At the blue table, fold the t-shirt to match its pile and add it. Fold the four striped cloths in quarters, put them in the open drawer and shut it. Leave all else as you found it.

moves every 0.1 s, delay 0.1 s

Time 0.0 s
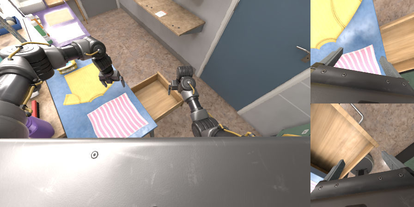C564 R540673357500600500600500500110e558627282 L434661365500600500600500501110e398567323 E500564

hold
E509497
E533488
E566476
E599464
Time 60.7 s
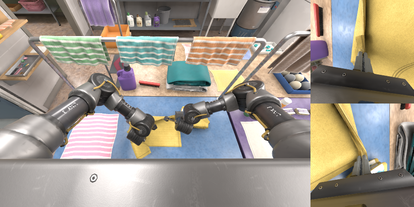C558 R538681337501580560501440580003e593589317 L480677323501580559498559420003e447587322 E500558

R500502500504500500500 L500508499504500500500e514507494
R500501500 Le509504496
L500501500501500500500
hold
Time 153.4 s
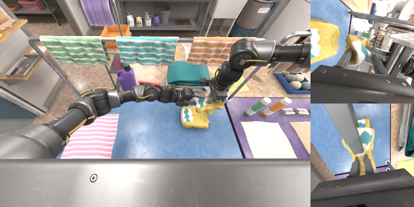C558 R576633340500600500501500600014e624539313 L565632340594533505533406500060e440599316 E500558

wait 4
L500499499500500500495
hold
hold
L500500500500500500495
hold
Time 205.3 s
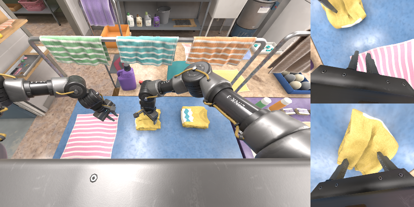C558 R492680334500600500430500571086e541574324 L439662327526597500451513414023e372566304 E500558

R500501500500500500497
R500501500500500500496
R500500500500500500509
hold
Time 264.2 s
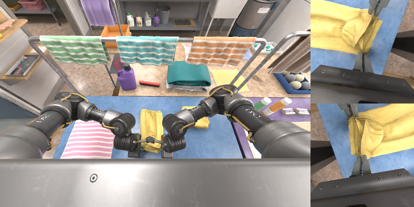C558 R510674285479598506501494600004e572596317 L481674286521598506499506400004e414599312 E500558

R500485520497500500500 L499485521497500500500
R500486523497500500500 L499486524497500500500
R499487527497500500500 L499487526497500500500
R499488529497500500500 L500488529497500500500
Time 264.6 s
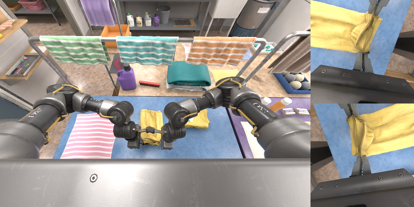C558 R510668294480598502501498600004e576588321 L481668295521598501498502400004e411592316 E500558

R500490531496500500500e511481507 L499490531497500500500e493480508
R500492533496500500500e510483506 L499492533496500500500
R500494534496500501500e509484505 L499494535496500500500
R500496534497500501500e506487504 L499496535497500500500
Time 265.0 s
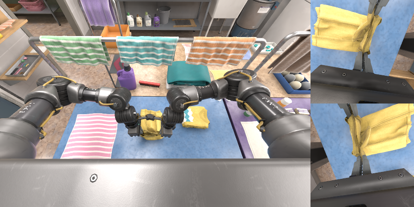C558 R510664307480598496501504600004e580581324 L481664308521598496498496400004e408584319 E500558

R500498534497500500500e503491503 L499498534497500500500
R500500533497500500500e499494502 L499500533497500500500
R500503532497501500500e497495502 L500503532497500500500
R500505530497501500500 L500505531497500500500
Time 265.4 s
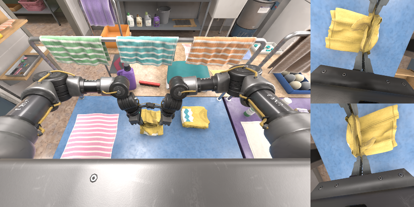C558 R510663321479598492501509600004e582577326 L480663322521597491498492400004e408580321 E500558

R500507527497500500500 L499507528497500500500
R500509525497500500500 L499509525497500500500
R500511522497500500500 L499511522497500500500
R499512519497500500500 L500512519497500500500
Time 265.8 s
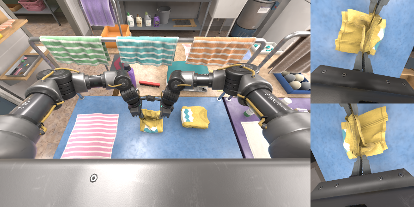C558 R510667332479597487501513599004e579576326 L480666333521597487498487401004e411579323 E500558

R500512516498500500500 L499512516498499500500
R500513513498500500500 L500513513498500500500
R500514510498500500500 L499513510498500501500
R500514507498500500500 L500513507498500501500
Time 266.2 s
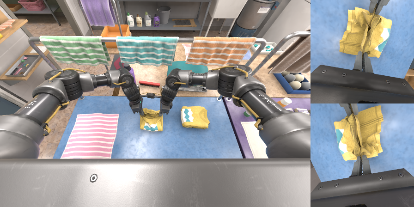C558 R510672338479596483501517599004e574578326 L480672339521596483498483401004e416580324 E500558

R500513505498500500500 L500513506498500500500
R501512504498500500500 L500513504498500500500
R500512502 L500513502
R500512501499500500500 L500512501499500500500
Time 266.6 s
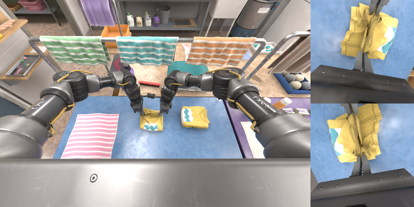C558 R510677340479596481501520598004e570580325 L480677342521596480498480402004e422582324 E500558

L500507500
hold
R500500500
hold
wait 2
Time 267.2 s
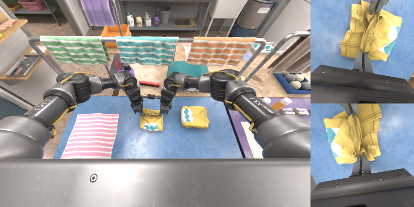C558 R510680340479596480501521598004e568582325 L480680342521596480498480402004e423584323 E500558

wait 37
R500500502 L500500502
R500499504 L500499505
R499499505501500500500 L500499506501499500500
R499499505502500500500 L500499506502499500500
R499499505502500500500 L499499506
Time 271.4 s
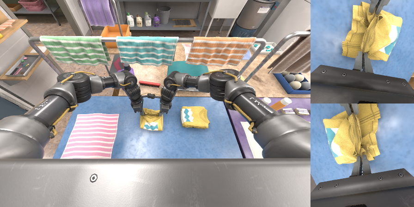C558 R509679342479596480501520598004e567582325 L480679343521596480499480402004e424584323 E500558

R500499505502500500514 L499499506502500500514
R500500504502500500500 L500500505
R500500504502500500500 L500500504502500501500
R499500503502500500500 L500500504503500500500
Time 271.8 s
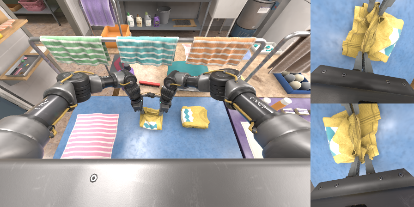C558 R509679344479596483501517598018e568582325 L480679346521596483499482402008e424583324 E500558

R500501503503500500500 L500500503503500500500
R500501503503500500500 L500501503502500500500
R500501503503500500500 L501501503502500500500
R500500503 L501501503503500500500
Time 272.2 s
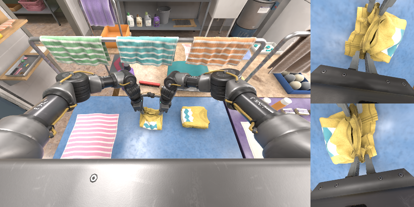C558 R509680345479597487501514599018e568582325 L480679347521597486499486401018e424583324 E500558

R500501504502500500500 L501501503503500500500
R499501506503500500500 L501501506503500500500
R498502508503500500500 L501502508503500500500
R498503510503500500500 L502502510503500500500
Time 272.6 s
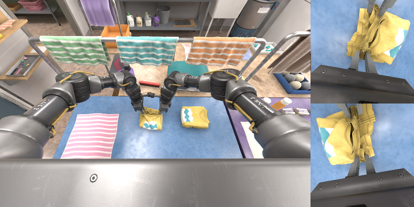C558 R509680347479597490501510599018e568582325 L480680349521597490499490401018e423583323 E500558

R498503511503500500500 L502502511503500500500
R499502512503500500500 L502502512503500500500
R499501513503500500500 L501501513503500500500
R500500515504500500500 L501500514503500500500
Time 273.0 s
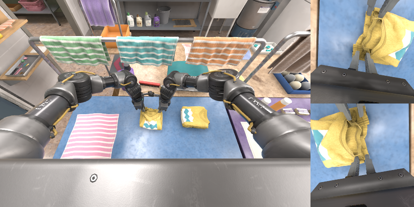C558 R508681351479598494501507600018e566582325 L481681353521598494499494400018e425583324 E500558

R500499515504500500500 L500499515503500500500
R500498515503500499500 L500499515503500500500
R500497513503500500500 L500497513503500500500
R500495509503500500500 L500495509503500500500
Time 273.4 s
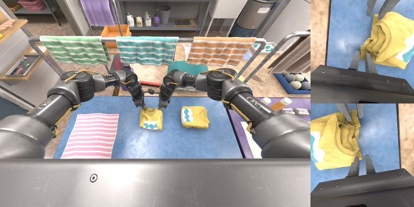C558 R508681357479598498501502600018e563581325 L481681359521598498499498400018e428583324 E500558

R502493506503500500500 L498493506504500500500
R503490504503500500500 L497491504504500500500
R504489503503500500500e512490504 L496488503503500500500
R504488502503500500500 L497487502503500500500e489490503
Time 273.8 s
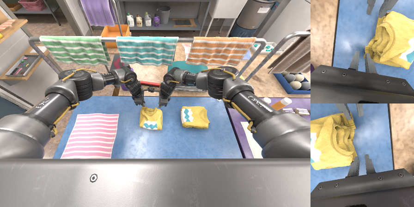C558 R509678360480598502501498600018e565579326 L480678362521598503499503400018e426581325 E500558

R505488501503500500500 L497488501503500500500
R503491500 L497492500
R501497499501500500500
hold
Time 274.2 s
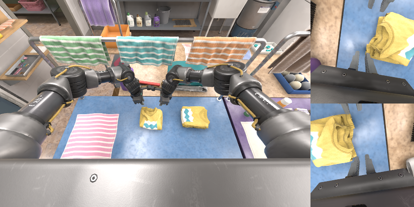C558 R511673361479598506501494600018e570576327 L479673363520598506499507400018e421578325 E500558

hold
R500500500
R502499499500498500540 L500499497500502500508
R506498497501493499540 L499497492500506501500
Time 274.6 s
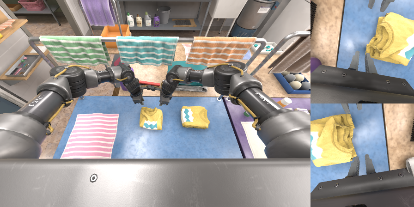C558 R511673361479598507501493600018e570576327 L479673363521598506499506400018e421578325 E500558

R510497495501489499540 L498496487501509501500
R512495493501488499540 L497495484501511501500
R514494492501488499533 L498496482501511501500
R514494490501488499500 L498496481501511502500
